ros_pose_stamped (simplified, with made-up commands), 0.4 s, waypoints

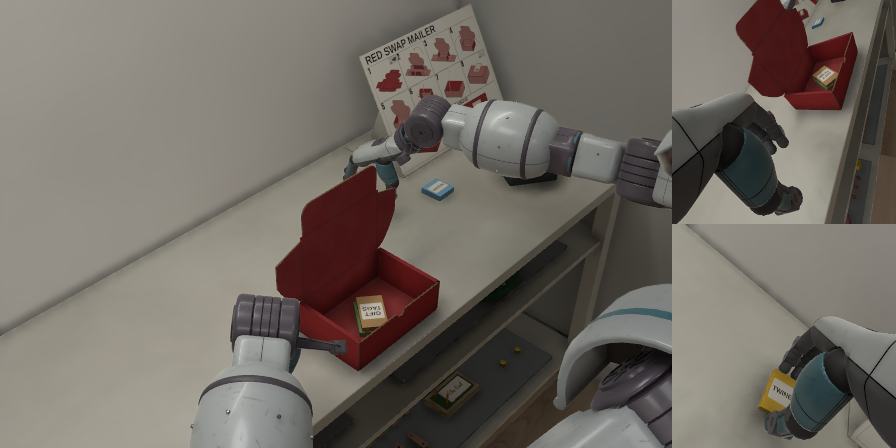R 956 -338 49, 2 -1 -100, 98 19 2, 57, tips 22 16 154, 30 94 154, 6 94 154. L 638 222 147, 6 3 -100, -72 69 -3, 60, tips 21 -18 153, 30 -98 155, 6 -99 154. Base. Camera -90 835 1154, 56 -57 -60, -71 -70 0
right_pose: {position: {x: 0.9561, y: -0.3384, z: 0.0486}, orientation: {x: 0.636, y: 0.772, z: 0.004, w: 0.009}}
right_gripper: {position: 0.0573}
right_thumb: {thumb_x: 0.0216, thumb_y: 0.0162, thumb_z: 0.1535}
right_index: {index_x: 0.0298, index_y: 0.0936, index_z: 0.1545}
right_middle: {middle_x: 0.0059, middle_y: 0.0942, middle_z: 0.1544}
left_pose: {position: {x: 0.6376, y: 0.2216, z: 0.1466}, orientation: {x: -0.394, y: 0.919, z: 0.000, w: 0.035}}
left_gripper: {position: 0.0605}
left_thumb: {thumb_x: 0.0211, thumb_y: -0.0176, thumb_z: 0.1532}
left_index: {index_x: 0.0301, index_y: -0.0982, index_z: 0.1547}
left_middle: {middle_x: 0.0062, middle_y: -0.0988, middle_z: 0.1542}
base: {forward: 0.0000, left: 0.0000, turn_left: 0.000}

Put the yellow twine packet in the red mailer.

right_pose: {position: {x: 0.9546, y: -0.3370, z: 0.0566}, orientation: {x: 0.636, y: 0.772, z: -0.001, w: 0.004}}
right_gripper: {position: 0.0435}
right_thumb: {thumb_x: 0.0220, thumb_y: 0.0220, thumb_z: 0.1533}
right_index: {index_x: 0.0297, index_y: 0.0913, index_z: 0.1549}
right_middle: {middle_x: 0.0059, middle_y: 0.0927, middle_z: 0.1542}
left_pose: {position: {x: 0.6374, y: 0.2214, z: 0.1470}, orientation: {x: -0.394, y: 0.919, z: 0.000, w: 0.035}}
left_gripper: {position: 0.0612}
left_thumb: {thumb_x: 0.0212, thumb_y: -0.0181, thumb_z: 0.1531}
left_index: {index_x: 0.0301, index_y: -0.0984, index_z: 0.1547}
left_middle: {middle_x: 0.0062, middle_y: -0.0986, middle_z: 0.1542}
base: {forward: -0.0001, left: 0.0002, turn_left: 0.001}
